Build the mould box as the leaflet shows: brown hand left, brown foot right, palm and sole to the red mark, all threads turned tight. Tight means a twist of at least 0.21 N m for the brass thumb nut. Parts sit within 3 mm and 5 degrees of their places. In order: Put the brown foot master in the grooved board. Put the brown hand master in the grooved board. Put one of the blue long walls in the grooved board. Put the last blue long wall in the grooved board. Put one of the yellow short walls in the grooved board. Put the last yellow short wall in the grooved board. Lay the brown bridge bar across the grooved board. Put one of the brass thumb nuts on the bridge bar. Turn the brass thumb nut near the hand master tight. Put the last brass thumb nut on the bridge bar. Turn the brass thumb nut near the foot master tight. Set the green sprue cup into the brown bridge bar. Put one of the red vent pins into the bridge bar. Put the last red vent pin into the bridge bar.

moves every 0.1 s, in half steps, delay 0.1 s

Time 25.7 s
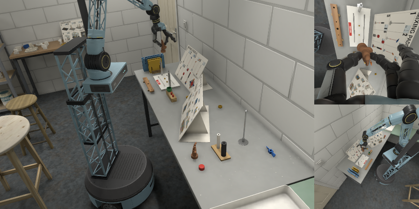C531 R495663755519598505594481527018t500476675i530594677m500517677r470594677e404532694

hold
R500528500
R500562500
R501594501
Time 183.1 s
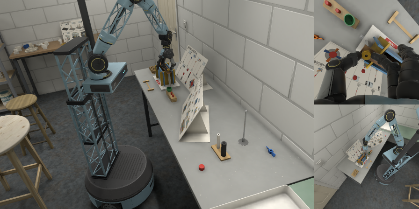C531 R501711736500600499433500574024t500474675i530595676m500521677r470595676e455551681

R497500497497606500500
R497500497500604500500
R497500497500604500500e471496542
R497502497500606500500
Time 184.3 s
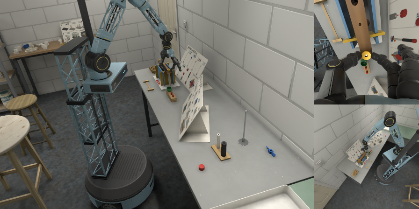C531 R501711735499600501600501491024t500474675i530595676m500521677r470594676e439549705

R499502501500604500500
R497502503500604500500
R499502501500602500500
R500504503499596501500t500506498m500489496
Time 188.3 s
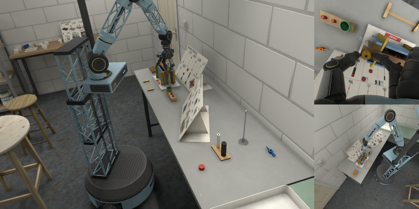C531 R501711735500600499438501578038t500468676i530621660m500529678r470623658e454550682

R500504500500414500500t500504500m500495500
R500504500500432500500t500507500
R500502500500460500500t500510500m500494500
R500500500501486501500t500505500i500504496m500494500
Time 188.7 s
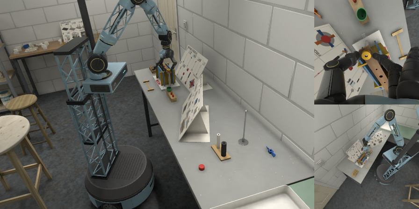C531 R501711735501600499403501523032t500471676i530621661m500526678r470623658e459553675

Rt500501499m500498499
Rt500504498i500502498m500492497r500499501
Rt500509496i500499501m500485494r500495504
R499500499500530500500t500511496i500495504m500483493r500491507
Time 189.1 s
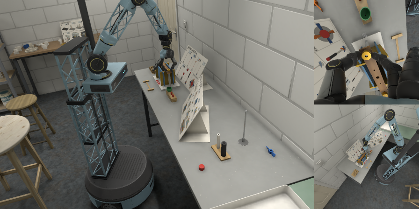C531 R501711735500600499401500517027t500473676i530620661m500523678r470623658e460553674

R499500499500572500500t500512496i500493505m500483494r500492507
R500500500500596500500t500511497i500493505r500492506
R500500500500602500500i500493505r500492505
R499498499499604501500i500492505r500492505
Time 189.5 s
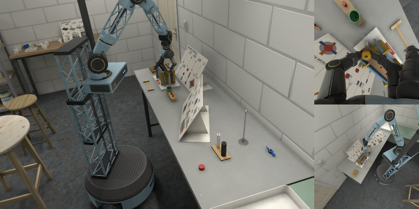C531 R501712735500600499419500558024t500474675i530612667m500522677r470614666e457552679

R499500499499604501500r500492505
R499500499500604500500r500492505e470492546
R499500499500604500500i500496502r500493504
R499500499499604501500i500495502
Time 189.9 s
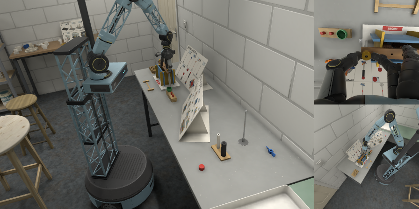C531 R501712735499600500485500599024t500475675i530605672m500522677r470604672e451550688

R499500499499604501500
R499500499499604501500i500495502r500497501
R499500499500604500500i500495502
R499500499499604499500
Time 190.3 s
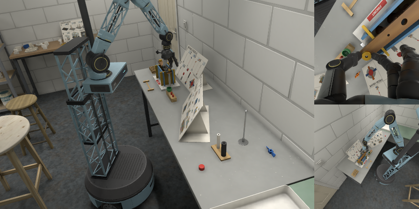C531 R501712735498600500560501580024t500475675i530599674m500522678r470599675e446549696

R499500499499604501500r500497501
R499502499499604501500
R499502499500604500500
R497500500500602500500
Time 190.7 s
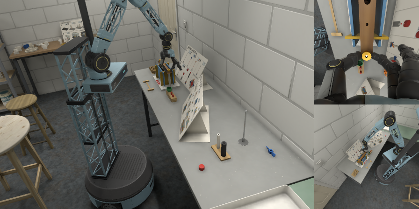C531 R501712735499600501599501512024t500475675i530595676m500522678r470595676e440549704

R499502499499602501500
R499502499499602501500e467510549
R497502500500600500500
R497502500499600499500
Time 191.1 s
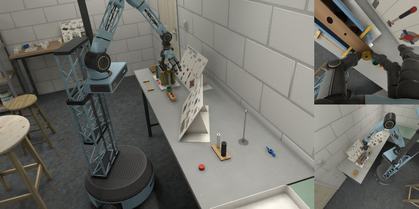C531 R501712735499600501579501438024t500475675i530595676m500522678r470595676e434551713

R499502499499600501500
R500502500500598500500
R499502499500598500500
R499502499500592500500t500506498m500490497
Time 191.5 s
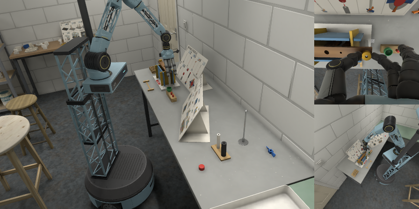C531 R501712735501600501514501401024t500475675i530595676m500522678r470595676e428553722

R500502500499576501500t500501500m500498500
R500502500499552501500t500499500m500501500
R500502500500524500500
R499502499500506500500t500499500m500501500
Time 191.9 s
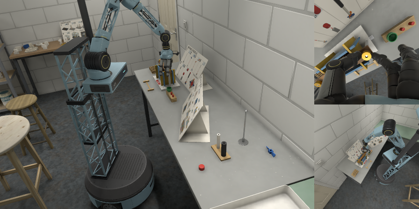C531 R501712735501600501458501409026t500474676i530595676m500524678r470595676e423557729

Rt500499500
R500500500t500496500m500504500
Rt500494500i500513493m500506500r500513493
R500500500500492500500t500495500i500520489m500507500r500517491
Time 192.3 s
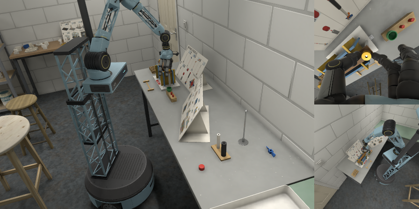C531 R501712735501600501455501411029t500472676i530595676m500525678r470595676e423557729

R499498499500458500500t500498500i500520488m500506500r500517490
R499496499500420500500i500516489m500501500r500515489
R501496499501404499500i500511492r500513490e522480459
R501496499501400499500i500507494m500498500
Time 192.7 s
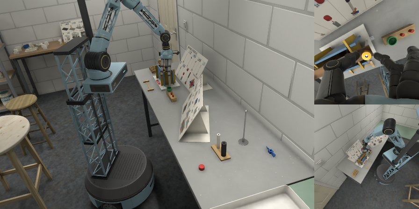C531 R501712735500600500485500401040t500468676i530617663m500531678r470614665e425555725

R499498501500400500500i500503497
R500496500500402500500i500503497r500503498
R500498500500400500500i500503497
R500498500500398500500r500501499
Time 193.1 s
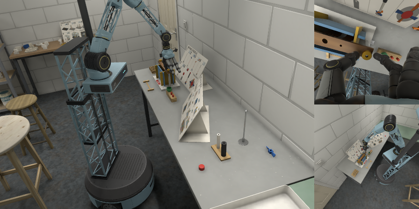C531 R501711735500600501557500418038t500468676i530621660m500530678r470624658e431552716

R500500500501398501500i500503497
R499500499501398501500i500503497
R500498497500396500500r500504497
R500498500500396500500r500503497
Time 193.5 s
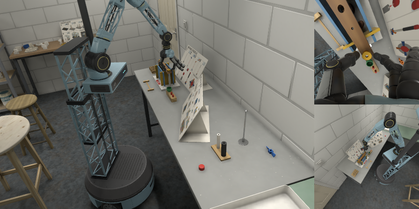C531 R501711735499600501599501483038t500468676i530620661m500530678r470621660e437550707

R500500500501396501500i500503497r500503497
R500500500501398501500e524498465
R500498500500398500500i500503497
R499498501500396500500i500506494
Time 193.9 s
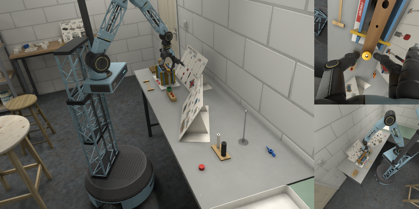C531 R501711735499600500581501559038t500468676i530618663m500530678r470624657e443549699

R501500499500396500500
R500500497501398501500
R499500499501398501500
R500500500501396499500
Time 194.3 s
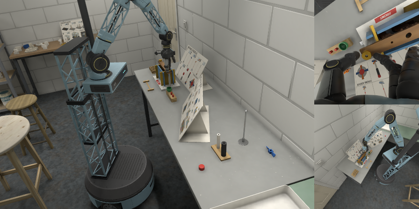C531 R501711735499600499514501599038t500468676i530619662m500530678r470625657e449549691

R500500500501396499500
R500498500500398500500e523506466
R500500500500398500500
R500502500500398500500
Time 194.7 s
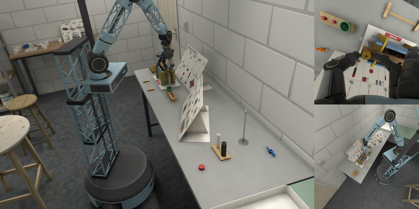C531 R501711735500600499439501579038t500468676i530619662m500530678r470625657e454551683

R499504499500410500500t500504500m500497500
R499502499501430501500t500508500m500493500
R500502500501460501500t500505500m500491500
R500502500500486500500t500505500m500496500
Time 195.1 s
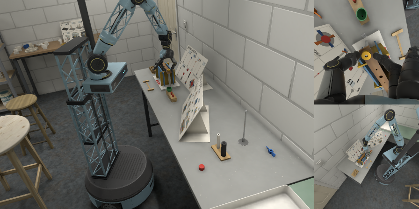C531 R501711735501600499403501523032t500471676i530619662m500527678r470625657e460553675

Rt500501500m500499500
Rt500505499i500505496m500494498r500498502
Rt500510497i500501499m500487496r500493506
R500500500500530500500t500513496i500496503m500483494
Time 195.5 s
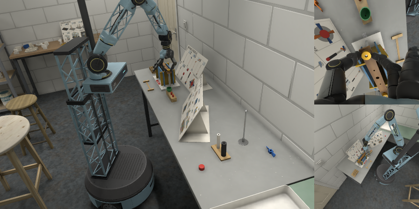C531 R501712735501600499401501517027t500473676i530619662m500523678r470624657e460553674

R500500500500572500500t500512496i500492506r500492506
R500500500500596500500t500512496i500493505m500483494r500492506e471488542
R499500499500602500500i500497502r500492506
R499500499500604500500i500499500r500492505
